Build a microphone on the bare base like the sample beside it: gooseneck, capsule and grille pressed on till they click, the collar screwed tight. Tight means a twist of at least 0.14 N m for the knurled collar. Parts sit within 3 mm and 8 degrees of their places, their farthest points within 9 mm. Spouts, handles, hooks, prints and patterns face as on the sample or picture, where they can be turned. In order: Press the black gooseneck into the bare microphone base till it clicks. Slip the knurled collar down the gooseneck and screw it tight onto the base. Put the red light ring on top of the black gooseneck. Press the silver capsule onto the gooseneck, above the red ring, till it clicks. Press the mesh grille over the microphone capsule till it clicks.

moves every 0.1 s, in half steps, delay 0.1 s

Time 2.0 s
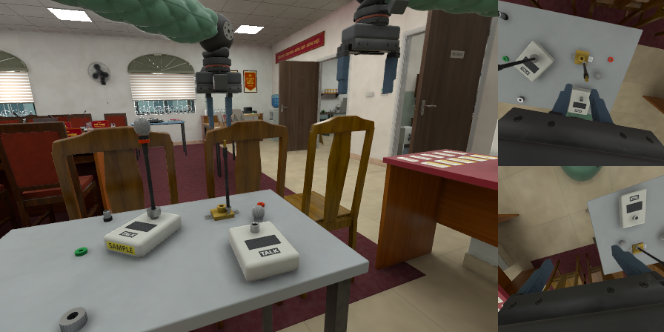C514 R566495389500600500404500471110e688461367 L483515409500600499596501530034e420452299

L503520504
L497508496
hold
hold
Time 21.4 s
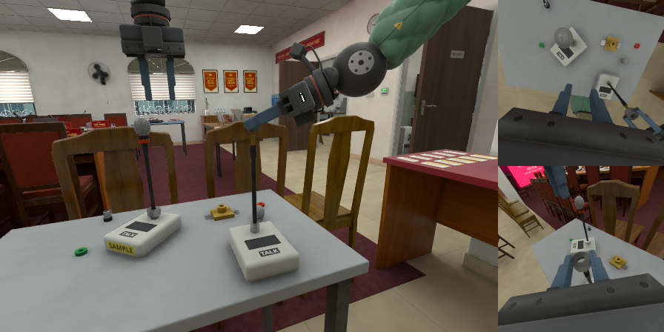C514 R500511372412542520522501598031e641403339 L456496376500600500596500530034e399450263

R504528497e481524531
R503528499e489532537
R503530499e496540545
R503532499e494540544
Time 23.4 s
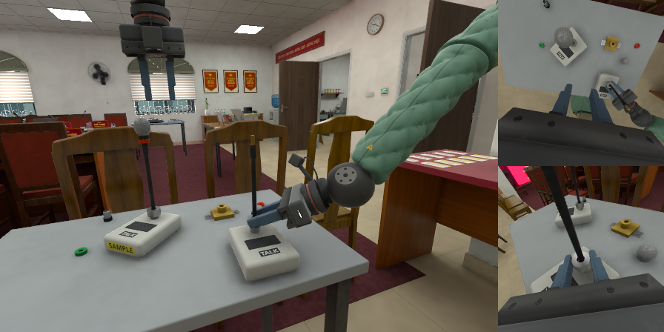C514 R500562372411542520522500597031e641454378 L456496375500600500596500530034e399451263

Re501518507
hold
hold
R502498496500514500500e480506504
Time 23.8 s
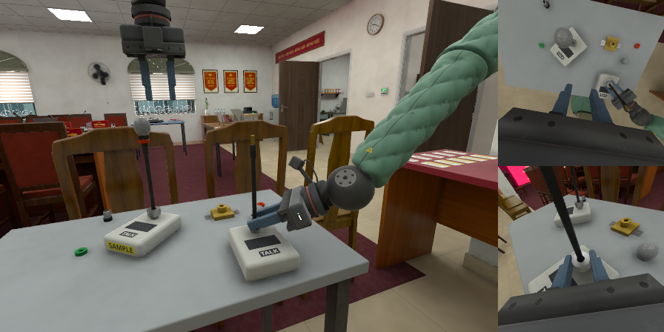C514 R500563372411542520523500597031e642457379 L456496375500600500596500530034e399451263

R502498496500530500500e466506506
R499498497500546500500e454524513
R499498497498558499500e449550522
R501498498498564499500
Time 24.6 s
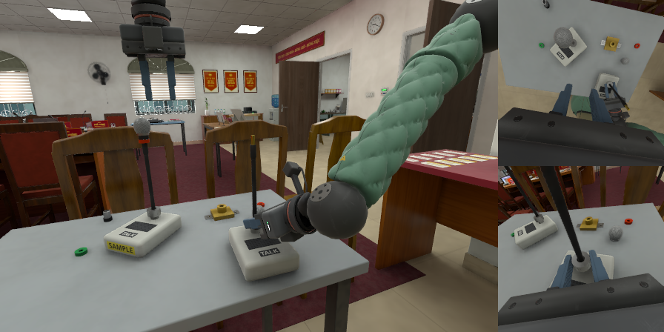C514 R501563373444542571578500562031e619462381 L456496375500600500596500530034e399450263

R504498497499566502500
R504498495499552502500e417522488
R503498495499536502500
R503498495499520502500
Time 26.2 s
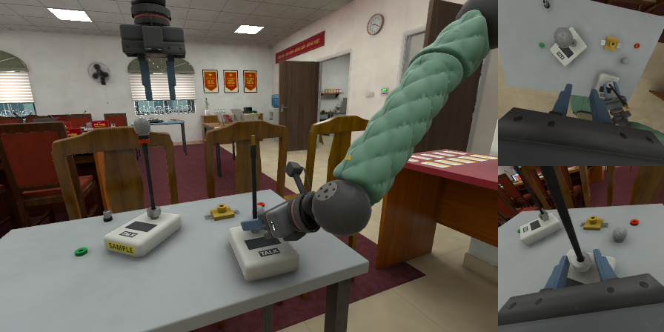C514 R501563373431542559564500576046e627460381 L456496375500600500596500530034e399450263

R501496494500424500500
R501496494500424500500
R501496494500426500500
R504500497500430500500
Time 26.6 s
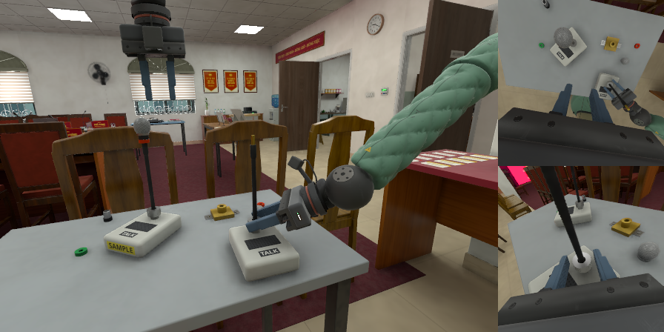C514 R500563371410542514515500599046e652469382 L456496375500600500596500530034e399451263

R504498497500432500500e565668512
R505498498500430500500
R504494495500426500500
R504496495499424502500
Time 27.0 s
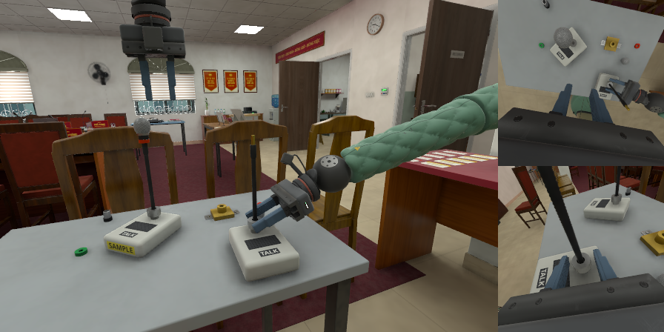C514 R500563371415543469466500594046e665497384 L456496375500600500596500530034e398451263

R504496493499424502500e425576517
R506496492499424502500e404548518
R506494492500424500494e387526518
R506498492498434499500e394520513
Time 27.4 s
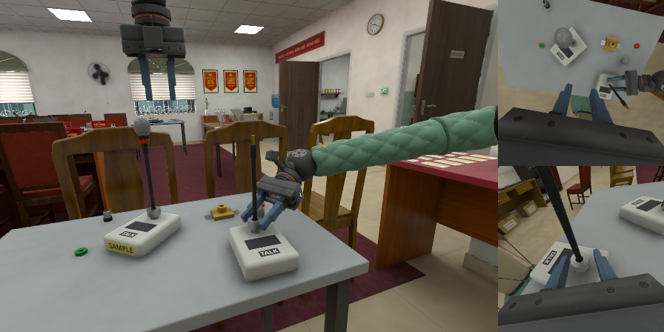C514 R501563370443542430422499563046e654512387 L456496376500600500596500530034e398450263

R507494495500448500478e404510509
R507494495500476500500
R504496495500510500500
R504496495500542500500
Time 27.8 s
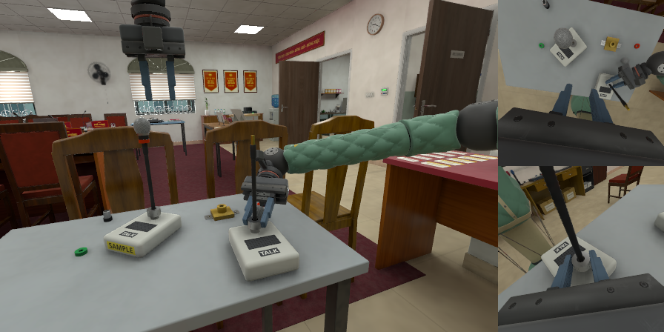C514 R502563369470542414405500533031e641514388 L456496376500600500596500530034e399450263

R504496495500564500500e592496489
R502496496500574500504
R499496497501576498500
R499496497499574497500
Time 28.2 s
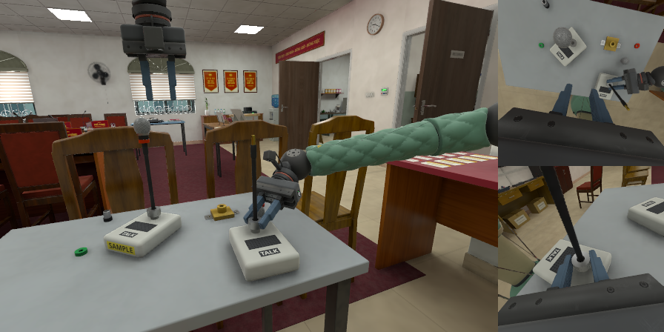C514 R501563370440542432424499565031e656512386 L456496375500600500596500530034e398451262

R499496497498572499500
R499496497498568499500
R499496497498562499500
R502494496498556499500 L501498498
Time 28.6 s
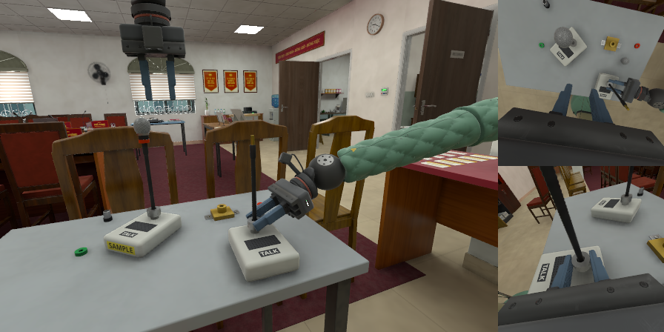C514 R500563370413542475472500596031e665493383 L456496375500600500595500530034e398451262

R500494496497560501500e427368494
R501494498497566501500e412388493
R504494502498572499500
R505494503498576499500
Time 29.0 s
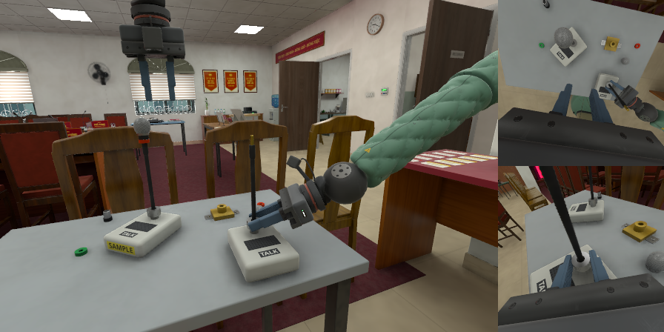C514 R499563371409542509510500600031e654471382 L456496375500600500596500530034e398451263

R505494503500576500500e395484505
R506494501500576500500e404526514
R510496503497578501500
R508496502499578502500
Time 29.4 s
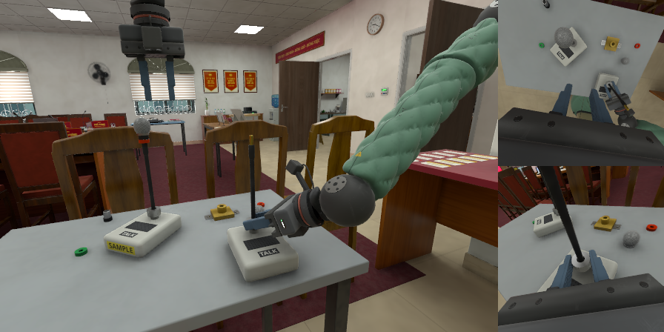C514 R500563373432542560566500575031e626465383 L456496376500600500596500530034e399450263

R507496499499574502500
R507496499499576502500e384542497
R510496498500568500500e396524490
R508496497502552501500e420518490
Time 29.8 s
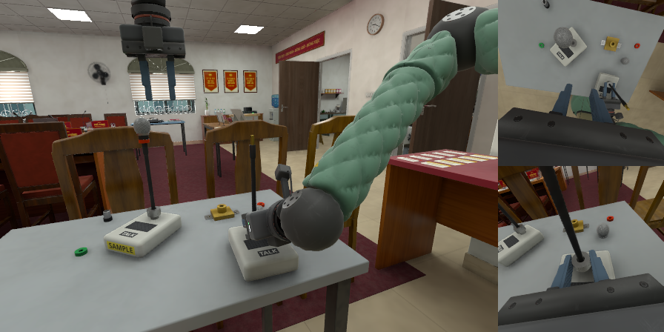C514 R501563373467543584593500537031e608470382 L456496375500600500596500530034e399450263

R508496497501532503500
hold
hold
R506496496
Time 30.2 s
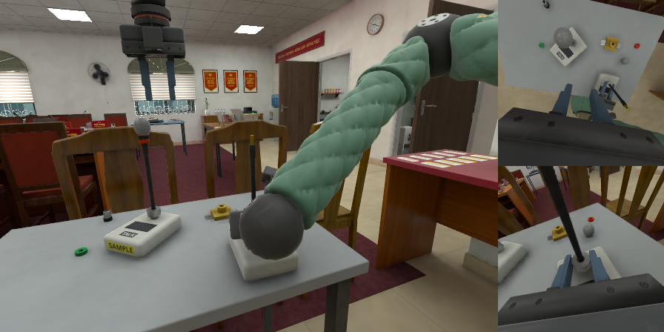C514 R502563374489543590599500513031e598473381 L456496375500600500596500530034e399450263

R506496496500500500515
R506496496500492500500
R508494497501478503500
R506494501501456503500e559468502
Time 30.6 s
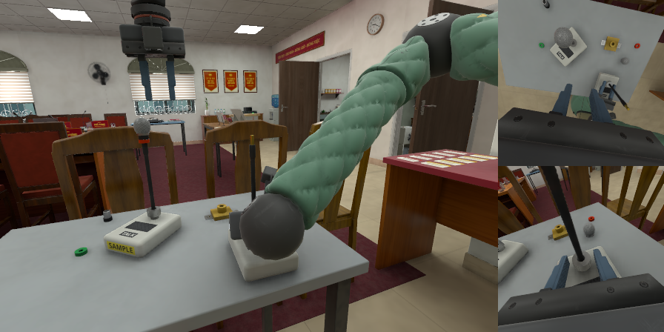C514 R501564373487543589599499515046e598472381 L456496375500600500596500530034e399450263

R504496502502438501500
R500496500500428500500
R499496497500424500500
R497496496500424500500
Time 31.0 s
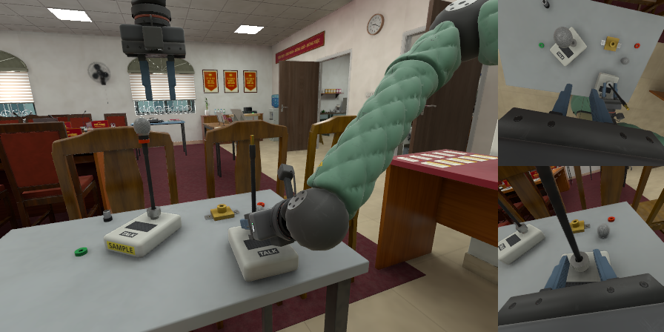C514 R501563373453542578586500552046e614465381 L456496375500600500596500530034e399451263

R497498496500424500500e619502502
R498498495499422502500
R501496494499422502500
R503498495500424500500
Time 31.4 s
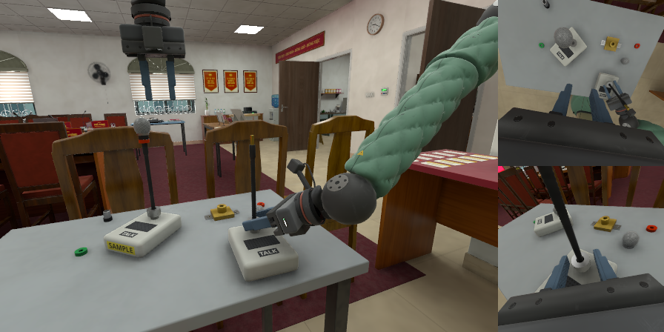C514 R500563372420542542546500589046e639464382 L456496375500600500596500530034e399450263

R500496496500426500500
R500498496500426500500
R502500496500428500500
R505500498500430500500e539656510
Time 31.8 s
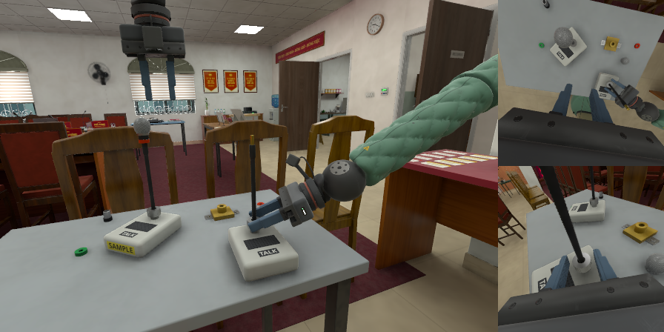C514 R499563371409542495495500600046e660480383 L456496375500600500596500530034e398451263

R505498498500428500500
R504494493499424502500
R503494490497422501500e431580518
R504496491497422501500e404552520
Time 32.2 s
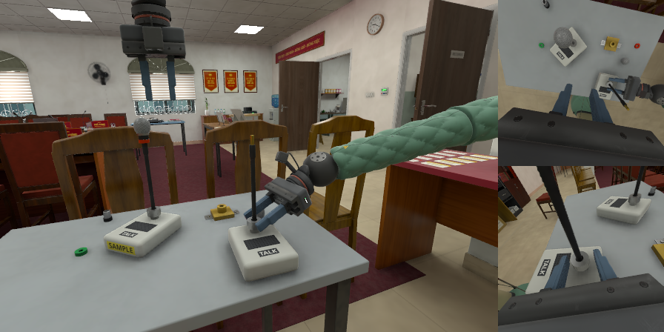C514 R500563371424543452446499584046e663505385 L456496375500600500596500530034e398451263

R504496491500424500500e391530518
R506500492500430500494e388524515
R508496493500442500500e402512510
R510496494500466500477
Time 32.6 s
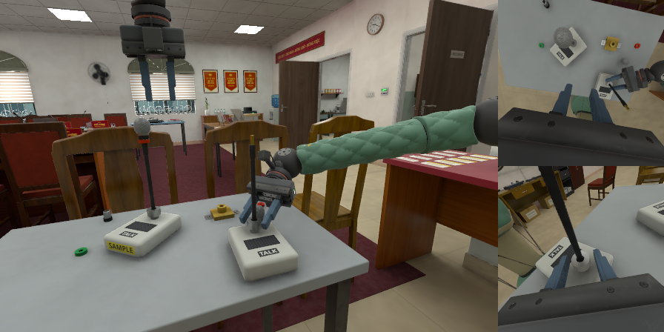C514 R501563370459542419411500545046e644511388 L456496375500600500596500530034e398451263

R509494495500500500500
R506496496500532500500
R504496495500556500500
R502496496500570500491e598492485
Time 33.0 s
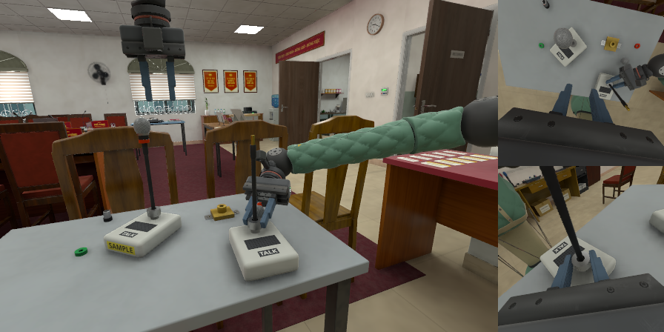C514 R502563370463542417409500541031e643511388 L456496376500600500596500530034e399451263

R500496496500576500500
R499496497498576499500
R499496497498576499500e554448486
R499496497498574499500
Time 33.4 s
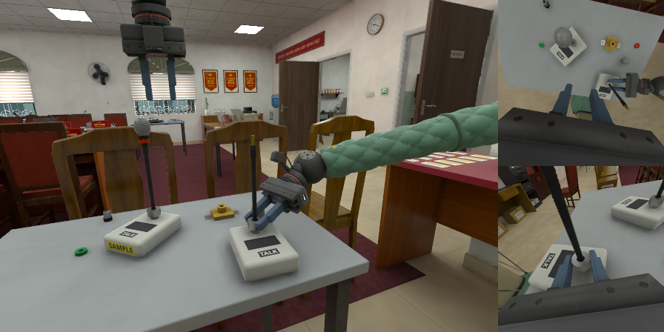C514 R501564370426542447441499581031e662507385 L456496375500600500595500530034e398450262

R499496497498570499500
R501494498498568499500
R501494498498570499500e427374494
R501494498498572499500
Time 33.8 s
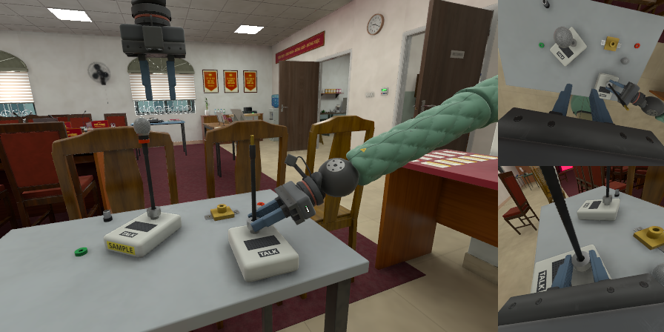C514 R500563371409542496496500600031e658477383 L456496375500600500595500530034e398450263

R504494502498574499500
R504494502498576499500
R505494503500578500500
R506496501499576502500
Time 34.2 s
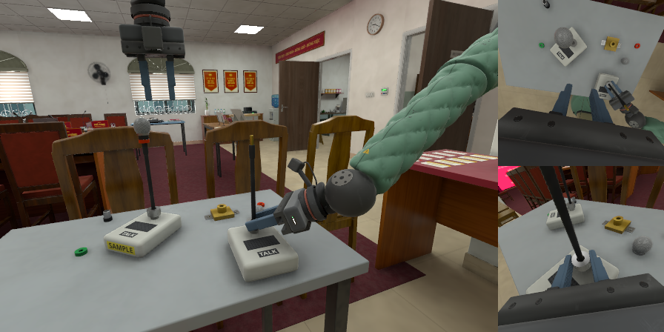C514 R500564372417542537541500591031e642465382 L456496375500600500596500530034e399451263

R506496501499576502500
R506496501499576502500
R506496501499576502500e378536499
R507496499500574500500
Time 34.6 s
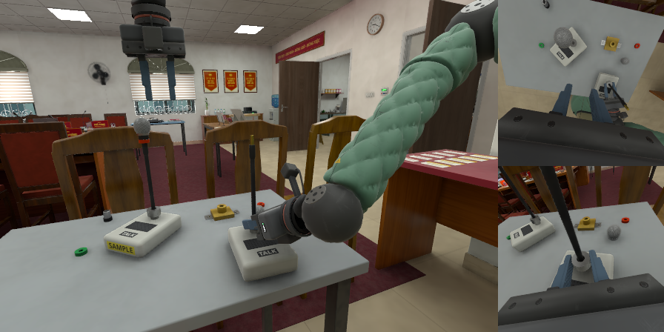C514 R501564373449542575582500557031e617466382 L456496375500600500596500530034e399451263

R507496499500562500500e403522489
R510496498501546503500
R510494498502526501500e463508493
hold
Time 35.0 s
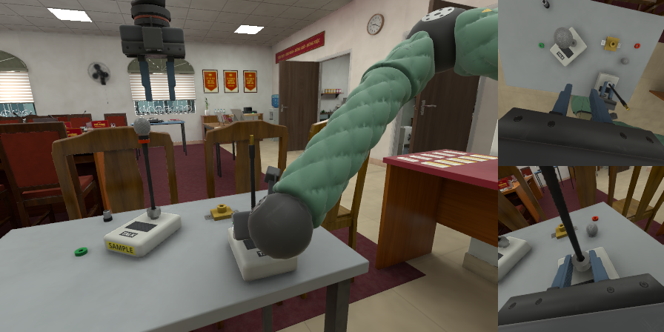C514 R501564373487543590599500514031e597471380 L456496375500600500596500530034e399450263

hold
hold
R508496497500486500515
R507496499500468500500
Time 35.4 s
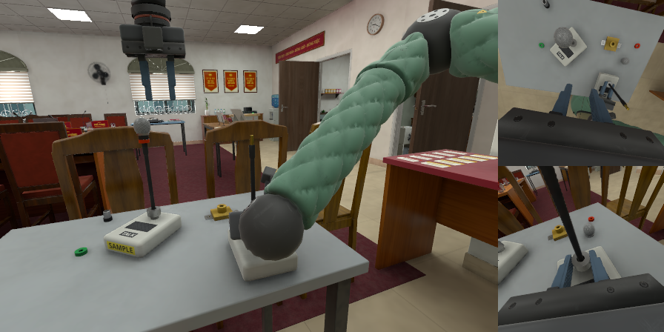C514 R501564373488543590599500513031e597471380 L456496375500600500596500530034e399450263

R507496499501448503500
R505496498502434501500
R501496498500426500500e609468504
R499496497500426500500
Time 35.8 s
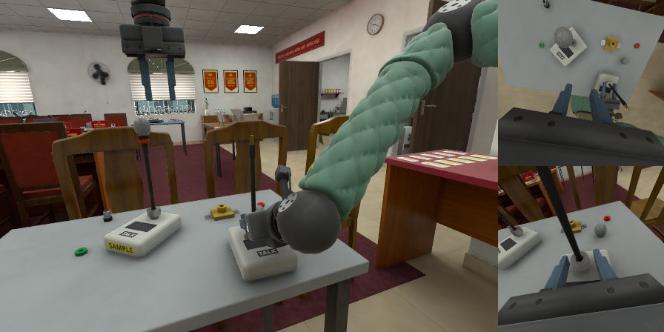C514 R501563373459542581589500545046e611465381 L456496375500600500596500530034e399450263

R499496497500424500500
R500496496500422500500
R501496494500422500500
R501496494499422502500
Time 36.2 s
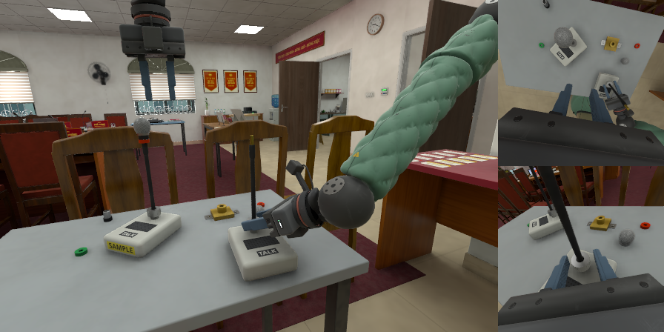C514 R500563373423542549554500584046e635462381 L456496375500600500596500530034e399451263

R501498494499426502500
R503498495500426500500
R504498495500428500500
R506498496500428500500e564664511
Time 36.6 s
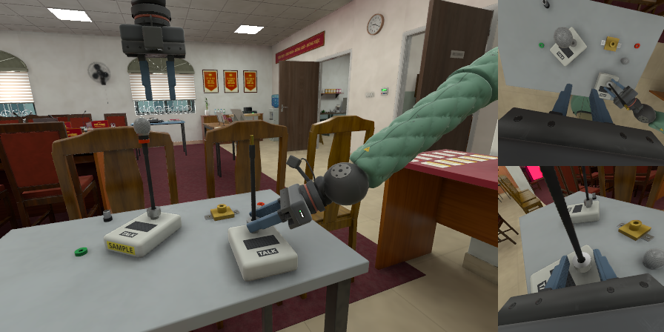C514 R499563371409542496496500600046e661483383 L456496375500600500596500530034e398451263

R506498496500428500500
R504496495499426502500
R505496494499424502500
R506498492499422502500e422570518
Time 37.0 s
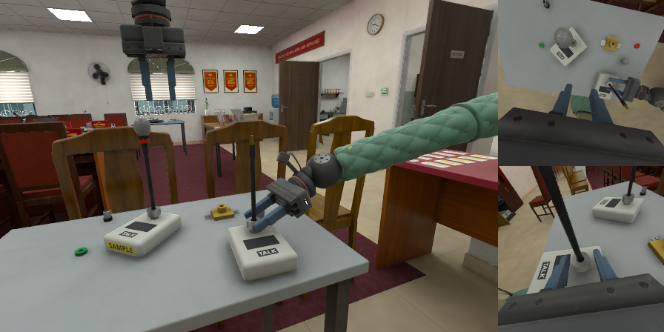C514 R500563371423543452447500585046e662507385 L456496375500600500596500530034e398451263

R504496491500422500500e397542519
R504496491500426500494e385528517
R506496492498436499500e396516512
R510498494498450499477
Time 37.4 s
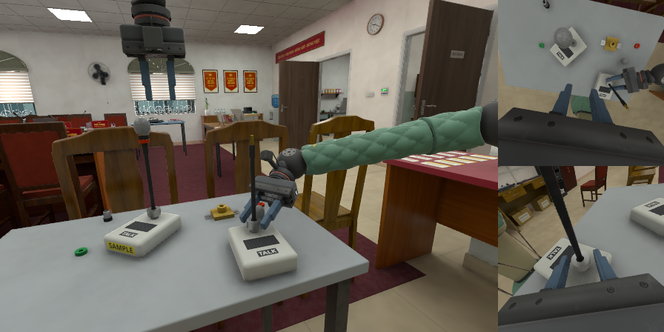C514 R501563370453542422414499551046e648512388 L456496376500600500596500530034e398450263

R509496495500480500500
R507496495501512498500
R504496495501544498500
R504496495500564500500e588496489
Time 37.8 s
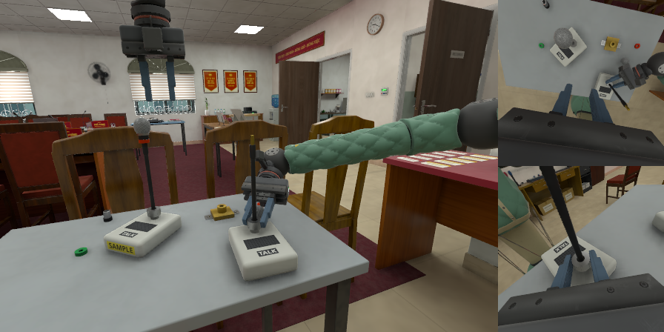C514 R501563370467542415407500536031e641513388 L456496376500600500596500530034e399450263

R502496496500574500500
R501496498500576500500
R499496497498576499500e570464485
R499498497498576499500
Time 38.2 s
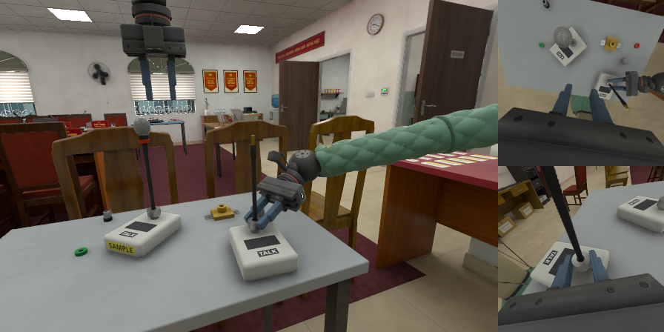C514 R501563370427542446440499580031e664507385 L456496375500600500595500530034e398450262

R501496498498570499500
R502496496498566499500
R500494496498560499500
R500494496497564501500e427382494
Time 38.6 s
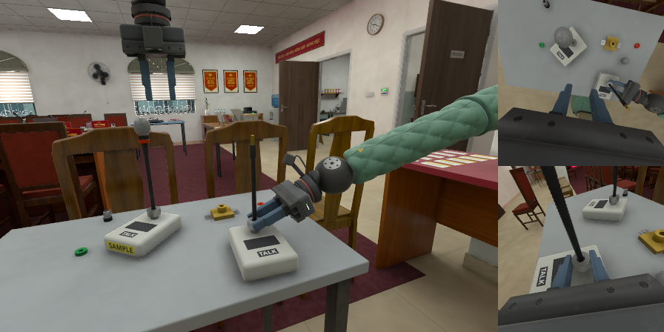C514 R500564371411542482480499598031e665490383 L456496375500600500595500530034e398450262

R501494498498568499500e414406494
R504496500498572499500
R506496501498574499500e383448499
R506496501497576501500
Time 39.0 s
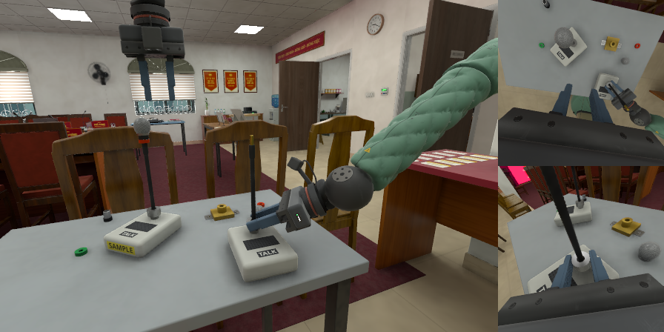C514 R500564371413542526528500596031e647467382 L456496375500600500596500530034e398451263

R506496501499578502500
R506496501500578500500e370510501
R506496501499576502500
R506496501499576502500e377532496
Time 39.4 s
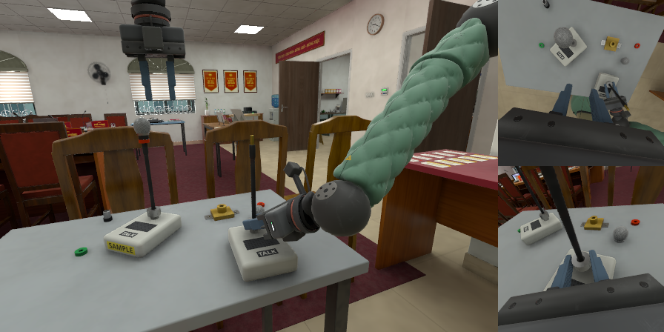C514 R500564373439542567574500567031e622464382 L456496375500600500596500530034e399450263

R506496501499574502500
R507496499499562502500
R510496498502544501500e435518491
R508496497502524501500e457496488
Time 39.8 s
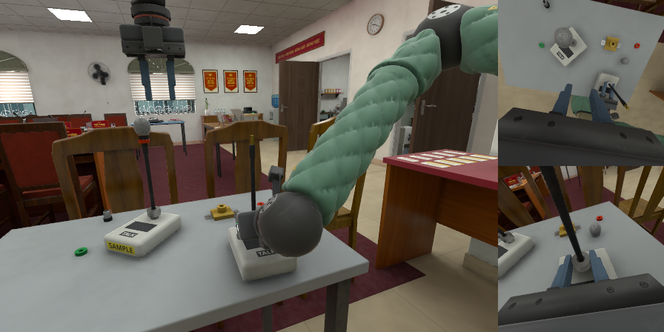C514 R501564373483543589598500519031e598470380 L456496375500600500596500530034e399450263

hold
hold
hold
R505496498500486500515
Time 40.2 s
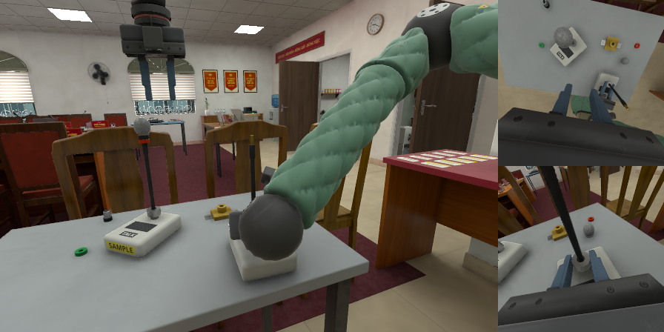C514 R502564373489543590599500512031e596469379 L456496375500600500596500530034e399450263

R505496498499468502500
R507496499501448503500
R506496501502434501500
R503496499500426500500e609468504
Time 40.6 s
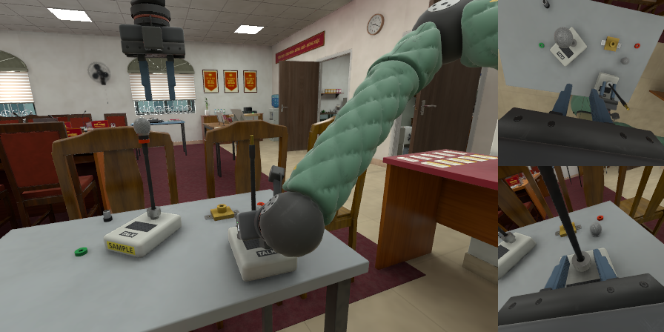C514 R501564373470543585594500533046e604465380 L456496375500600500596500530034e399450263

R501494498500422500500
R500496496500424500500
R500496496500424500500
R501498494500424500500
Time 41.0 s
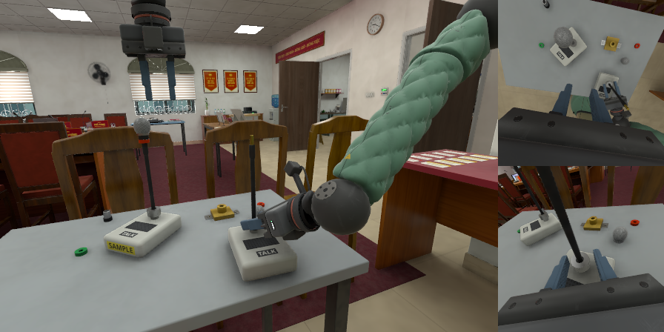C514 R500563373431542558564500577046e627460381 L456496375500600500596500530034e399451263

R501496494499422502500
R504498493499424502500
R504498495500424500500
R504500495500430500500
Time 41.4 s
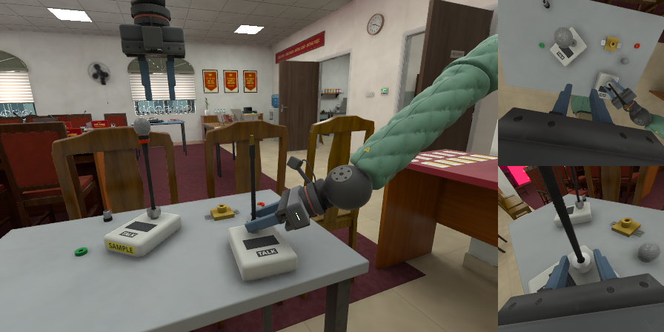C514 R499563371410542508509500600046e657475382 L456496375500600500596500530034e399451263

R506498496500432500500e565668512
R506498496500430500500
R504496495499426502500
R504498493499424502500e455610514
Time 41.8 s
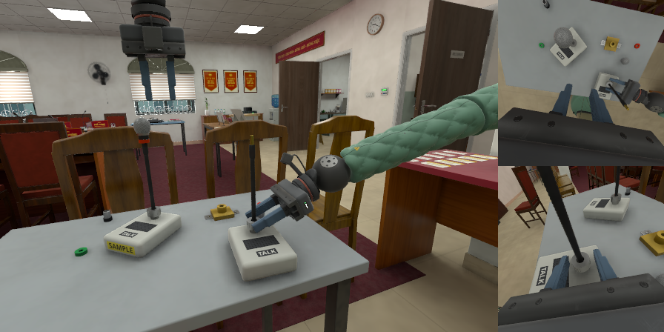C514 R500563371417543464460500592046e665504384 L456496375500600500596500530034e398451263

R504496491499422502500e425570517
R505494489500424500500e404542518
R507496490500424500494e385530517
R508496493500432500500e387520514
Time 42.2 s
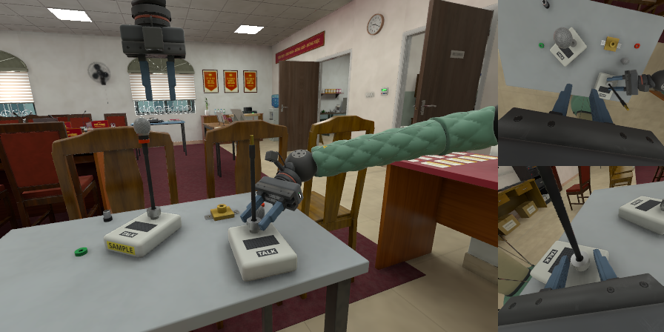C514 R500564370442542430423500564046e654512387 L456496376500600500596500530034e398451263

R508496493500450500476e412512508
R510498494500478500500
R507498495500510500500
R505498494501540498500
